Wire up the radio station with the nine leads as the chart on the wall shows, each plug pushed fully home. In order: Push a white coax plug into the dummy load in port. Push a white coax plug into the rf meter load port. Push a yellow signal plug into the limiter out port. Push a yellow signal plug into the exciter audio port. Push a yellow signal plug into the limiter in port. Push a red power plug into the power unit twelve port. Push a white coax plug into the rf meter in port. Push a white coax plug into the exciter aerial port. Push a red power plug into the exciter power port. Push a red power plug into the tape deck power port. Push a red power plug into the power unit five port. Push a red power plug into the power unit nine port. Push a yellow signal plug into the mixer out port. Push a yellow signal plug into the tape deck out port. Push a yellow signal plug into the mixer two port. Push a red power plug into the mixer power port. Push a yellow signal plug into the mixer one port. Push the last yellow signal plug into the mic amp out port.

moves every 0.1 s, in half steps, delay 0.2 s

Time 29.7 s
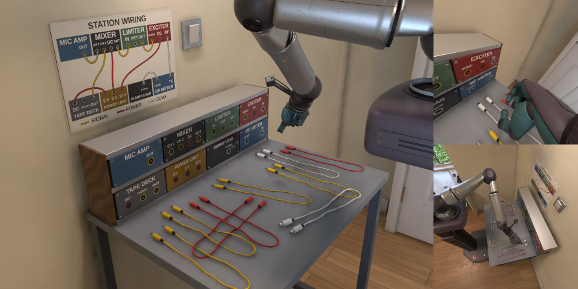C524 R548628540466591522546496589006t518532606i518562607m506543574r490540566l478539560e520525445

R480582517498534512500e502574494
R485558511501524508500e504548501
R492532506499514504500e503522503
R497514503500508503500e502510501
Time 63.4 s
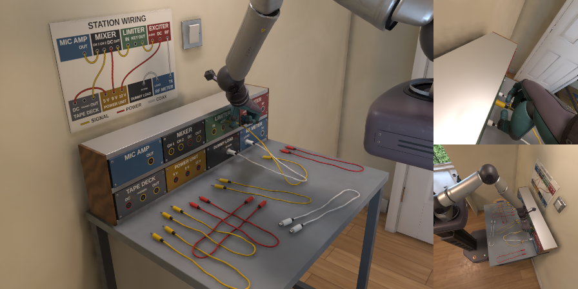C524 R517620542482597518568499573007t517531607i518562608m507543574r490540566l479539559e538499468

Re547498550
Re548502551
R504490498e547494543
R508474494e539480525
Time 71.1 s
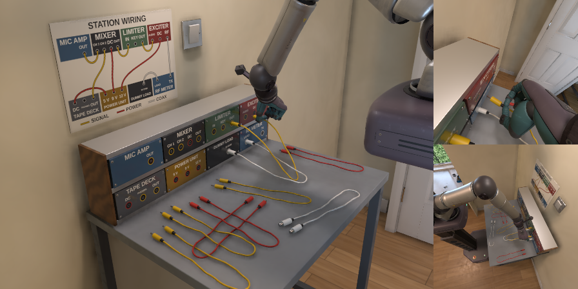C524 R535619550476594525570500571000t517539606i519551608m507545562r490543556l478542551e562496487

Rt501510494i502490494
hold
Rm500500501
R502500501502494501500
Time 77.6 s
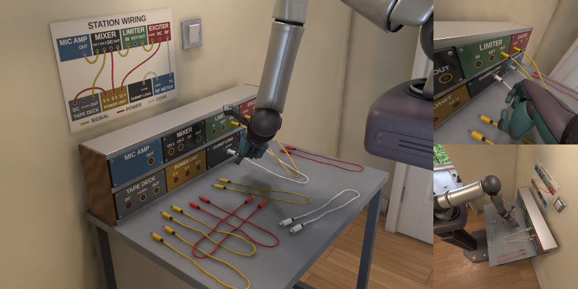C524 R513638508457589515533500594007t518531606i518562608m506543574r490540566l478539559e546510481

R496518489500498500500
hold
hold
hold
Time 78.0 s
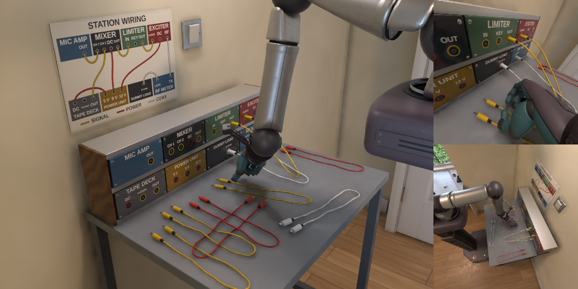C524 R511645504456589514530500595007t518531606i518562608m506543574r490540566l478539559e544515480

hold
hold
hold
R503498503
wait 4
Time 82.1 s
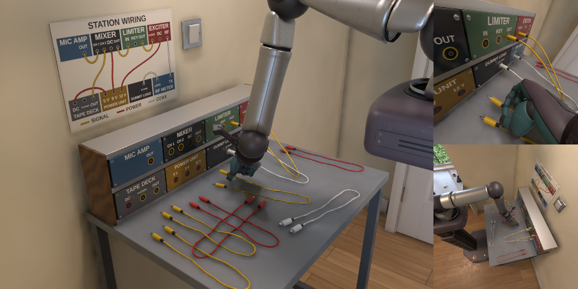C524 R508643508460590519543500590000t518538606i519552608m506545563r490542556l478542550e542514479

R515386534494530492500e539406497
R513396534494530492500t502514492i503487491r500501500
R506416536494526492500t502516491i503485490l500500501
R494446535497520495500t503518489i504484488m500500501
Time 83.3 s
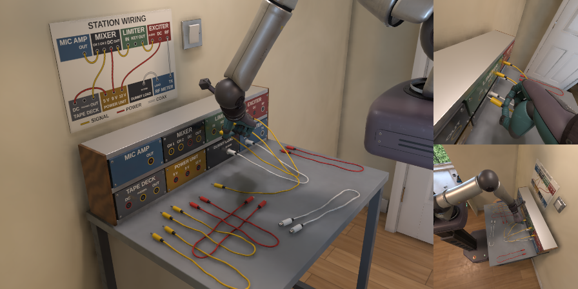C524 R508620520471593524564500577000t517538606i519552608m506545562r490543555l478542551e550497479

R496498507489480488500
R494496510489480488500
R494498510
R492498509
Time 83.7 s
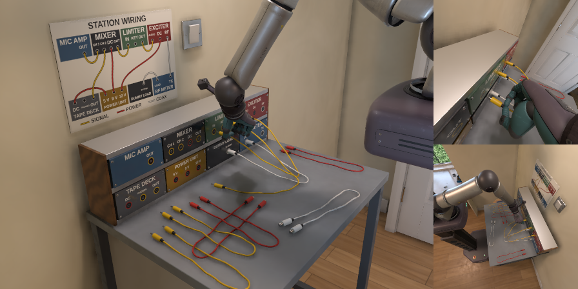C524 R507620521475595517557501582000t517538606i519552608m506545562r490543555l478542551e551496480

R494498508
R492498506
R494498508
R495498506
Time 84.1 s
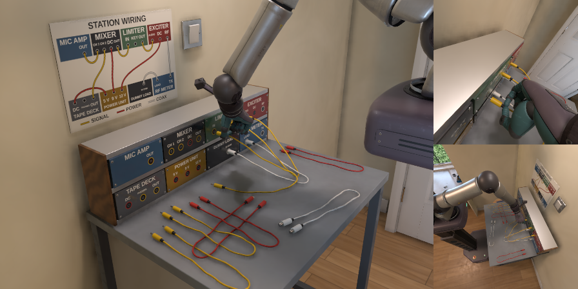C524 R506620522475596516556501583000t517538606i519552608m506545562r490543555l478542551e551497480

hold
Rt502513493i503488492
Rt502515491i503486490
Rt503517490i504484489
Rt503519488i504483487
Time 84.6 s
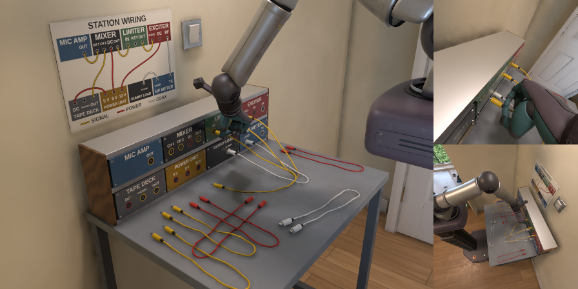C524 R505620523475596516556501583000t517538606i519552608m506545562r490543555l478542551e551497480

R497498503t504522484i505479483
R493498505t504523484
R489496507
R485494508
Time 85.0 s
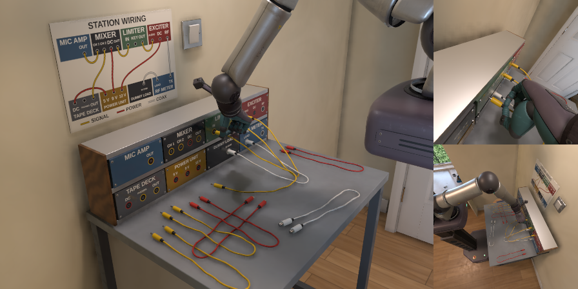C524 R505620523475596516556501583000t517538606i519552608m506545562r490543555l478542551e551498480

R484494510
R482492509
R480494512
R480494514
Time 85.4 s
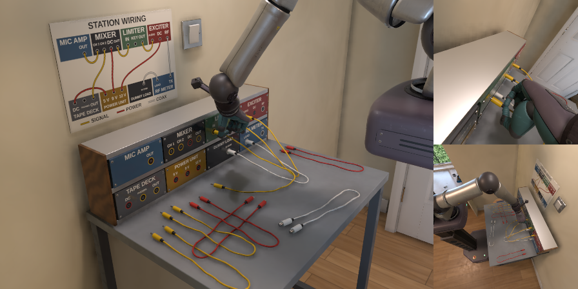C524 R503620524476596516557501582000t517538606i519552608m506545562r490543555l478542551e551498480

R482494511500500503500
hold
hold
hold
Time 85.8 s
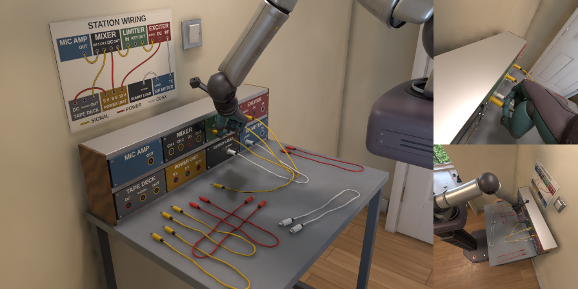C524 R503620524475596516557501582000t516538606i519552608m506545562r490543555l478542551e551499481

R493498505t505520486i505481485m500500501r500500501
R500500503t503512493i502490492m500498504r500498504l501498503
R502500501t502498499i499505498m500500506r500498507l501498506
Rt502494500i499510499m500499506r500498508l501498507
Rt502492501i498510500m500500506
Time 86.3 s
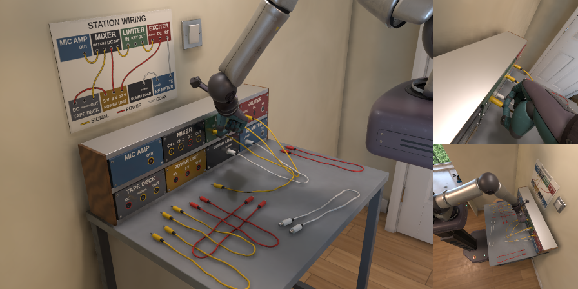C524 R503620524475595516557501582000t516538606i519553608m506544566r490541559l478540554e551499481

Rt502493501m500500503r500499503l501499503
Rt500498501i499502501m500500502r500500502l500500501
R505494497m500500502l500500501
R509478492i500499500r500500501
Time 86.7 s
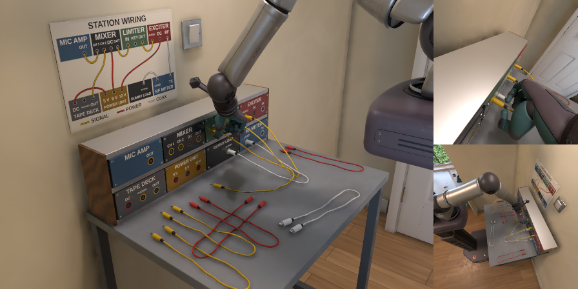C524 R503620525475595516557501582008t518531606i518563608m506544571r490540565l479539559e551499481

R520460488m500500502
R551454496502500501500m500500502
R583464508
R607480531503502503500t500501499
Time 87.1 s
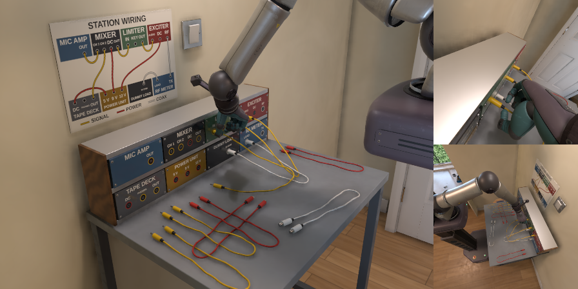C524 R504616524474595516557501582007t517531607i518562608m507544573r490540566l479539560e553493480

R617492550503502505500
R621500564505504507500
R623504568
R623504568503502505500
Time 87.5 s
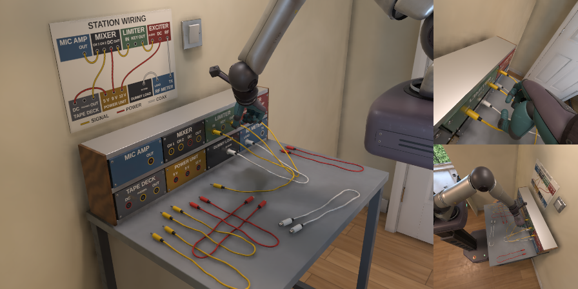C524 R523613530472594518557501582006t517532606i518562608m507544574r490540566l479539560e562487482

R625506570505502504500
R623506568506502505500
R620510568506504505500e577510536
R616528565505504507500
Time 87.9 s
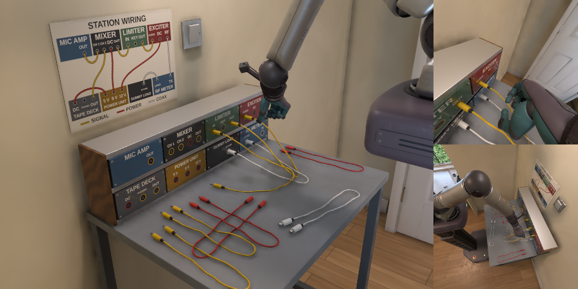C524 R543614542470593521558501581006t517532606i518562608m507544574r490540566l479539560e572486487

R607552560505504507500
R589582550505502507500
R570604538505502507500
R556616530506502505500
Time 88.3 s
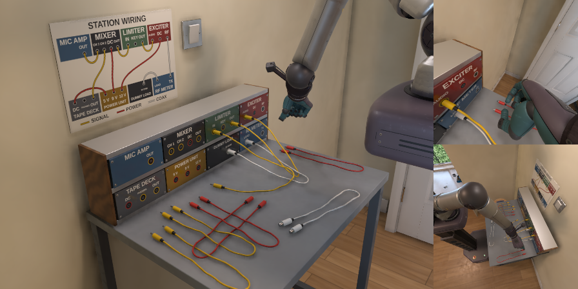C524 R559619552467592524560501580006t517532606i518562608m507544574r490540566l479539560e584493495

R547614525506502505500
R537594518505502504500
R528572513
R516542506503502503500
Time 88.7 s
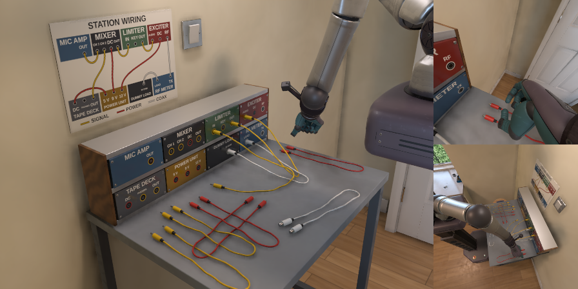C524 R568640558465590526560500580006t517532606i518562608m507544574r490540566l479539560e591511502

hold
hold
hold
R501498498
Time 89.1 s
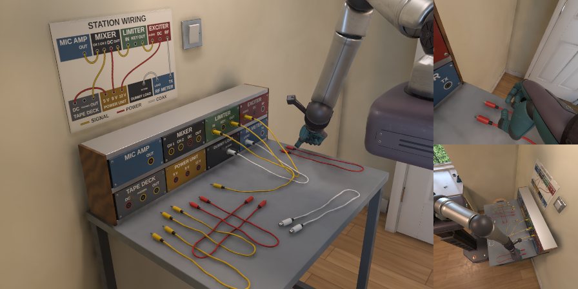C524 R570645559464589528561500579006t517532606i518562608m507544574r490540566l479539560e593517504

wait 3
R500498497
hold
hold
R492508506
R484518515500498500500
R480530517
R484534513
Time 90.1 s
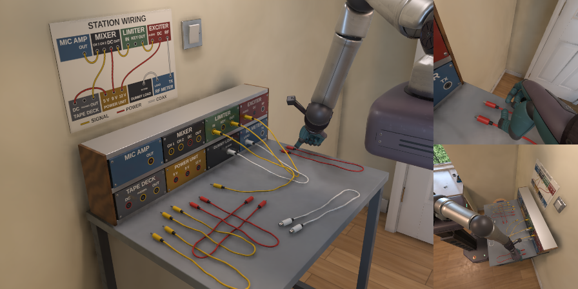C524 R569646560464589528561500579006t517532606i518562608m507544574r490540566l479539560e592518504

R492532506
R497526503
hold
hold
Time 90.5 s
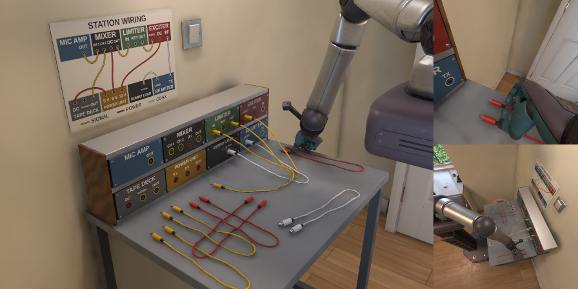C524 R567652562464589527560500580006t517532606i518562608m507544574r490540566l479539560e590524504

R500502497
Rt500504500i501495500
hold
Ri501495500
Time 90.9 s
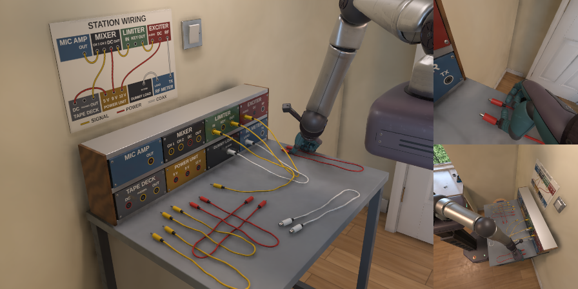C524 R567652562464589527560500580004t518534606i518560608m507544574r490540566l479539560e590524504

Ri500495500
Ri500495500
Rt499502500i500495500
Rt500499500i500499500
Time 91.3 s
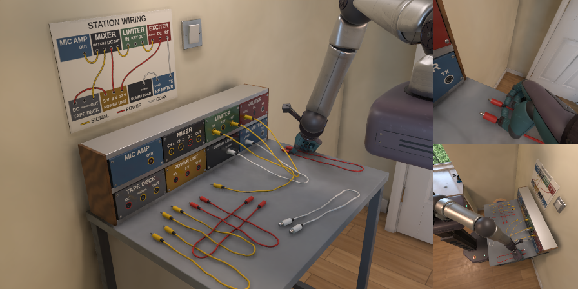C524 R567652562464589527560500580000t518535606i519555608m507544574r490540566l479539560e590524504

Rt501508496i502493496m500500498r500500498l500500499
Rt501516491i503486490m500500497r500500497l501500497
Rt502521487i504481486m500500497
Rm500500497r500500497
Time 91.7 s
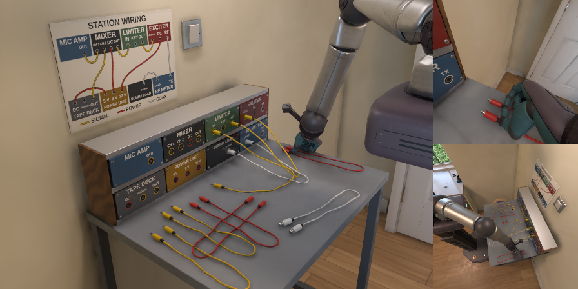C524 R567653562464589527560500580000t518537606i520553607m507544573r490540565l479539558e590525504

Rt503520487m500500497r500500497l501500498
Ri504481486m500500497l500500498
Rt503521487m500500497r500500497l500500498
Rm500500497l500500498
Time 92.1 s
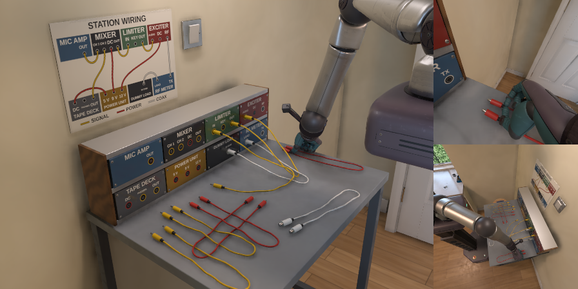C524 R567653562464589527560500580000t518537606i519552608m507544569r490540561l479539555e590525504

Rm500500497r500500497l500501498
hold
R501488498t503521486i505480485m500500497r500501498l500501498
R501468498
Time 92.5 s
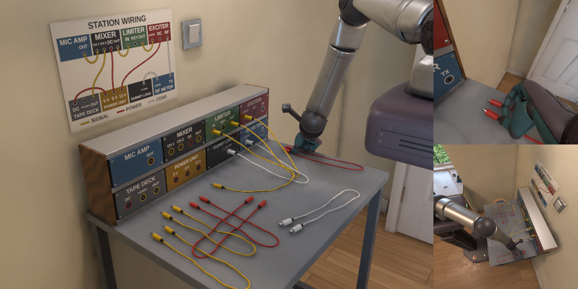C524 R567652562464589527560500580000t518537606i519552608m507544566r491540558l479540553e590524504

R495438493t503520487i505481486m500501498r499501499e502444494
R486414486497500500500t502516491i503485490m500501498r499501498l500501499e498416487
R475394476496502502500t501511494i502489493
R465380470492500503500i502490494m500501499r500501499l500501499
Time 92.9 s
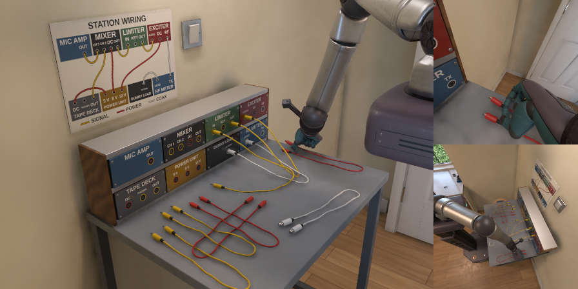C524 R567645561464589527561500580000t517538606i519551608m507545563r490541557l478541552e590517504

R457374464492500503500t501512493i502489492r500502499
R453374457490500505500t502514492i502487491
R442390448490502505500t502516490i503485489m500500501r500501500
R425414434490502505500t503518489i504483487
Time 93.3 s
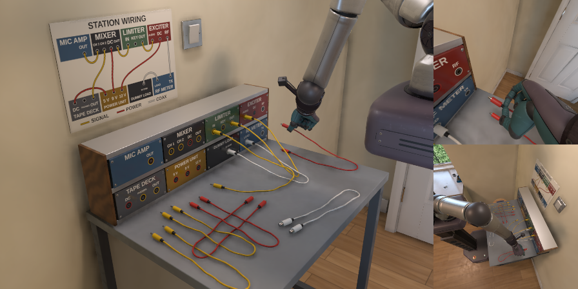C524 R559623555462590523561506579000t517538606i519552608m507546562r490543555l478542551e587497497

R410444421490500505500t503520487i504482485e449442452
R401470413490500505500t504522485i505480484e446466462
R396486409490500505500t503518489i504483488e445482469
R396494409492500503500t502514492i503487491m500500499r500501499e442492472
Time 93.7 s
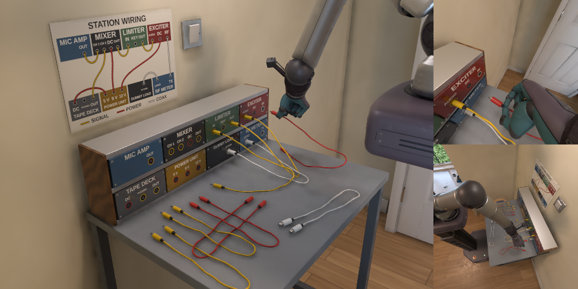C524 R547614544460590519561511578000t517538606i519551608m507545563r490543556l478542551e579485489

R395498408492500503500t501511494i502490493
R395498408492500503500
R393496406490502505500t502511494
R395496408490502505500
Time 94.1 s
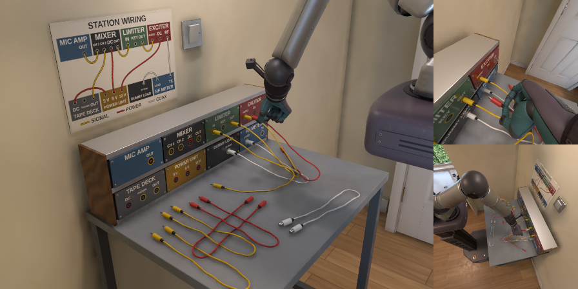C524 R527613527458589515561516577000t517538607i520552609m507545562r490544555l478542550e570484484

R395498408490500505500
R395500408490500505500m500500501r499499501
R402516414490500505500
R413546423490500505500
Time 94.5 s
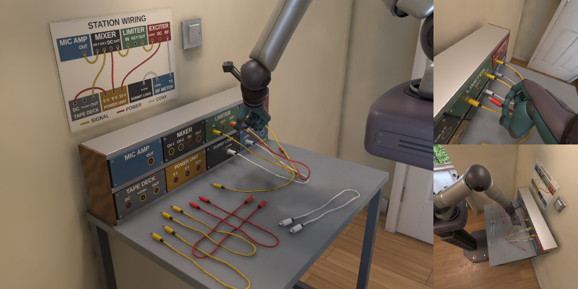C524 R511613514456589511561521576000t517538607i520552609m507545562r490544555l478542550e561485480

R436580443489500507500
R463610466490502505500
R482620487492502506500
R489614501493500505500t502513492i502488491
